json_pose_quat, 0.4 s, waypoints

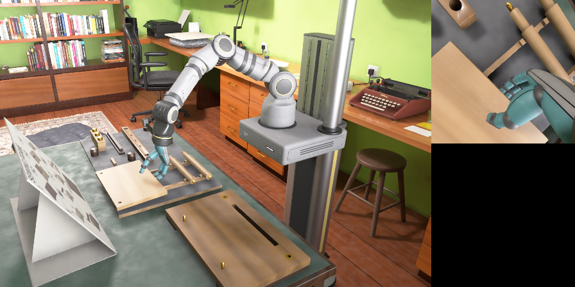R 602 24 45, 75 2 -66, -66 -2 -75, 35, tips 12 16 104, 18 63 106, 3 63 105. Base. Camera 900 1014 620, -44 -79 -42, -87 49 0
{"arm": {"position": [0.602, 0.024, 0.045], "rotation": [0.294, -0.656, 0.634, -0.286], "gripper": 0.035, "thumb": [0.012, 0.016, 0.104], "index": [0.018, 0.063, 0.106], "middle": [0.003, 0.063, 0.105]}, "base": [0.000, 0.000, 0.000]}

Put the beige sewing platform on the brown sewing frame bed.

{"arm": {"position": [0.603, 0.025, 0.049], "rotation": [0.322, -0.643, 0.622, -0.309], "gripper": 0.027, "thumb": [0.012, 0.021, 0.104], "index": [0.018, 0.063, 0.105], "middle": [0.003, 0.058, 0.105]}}
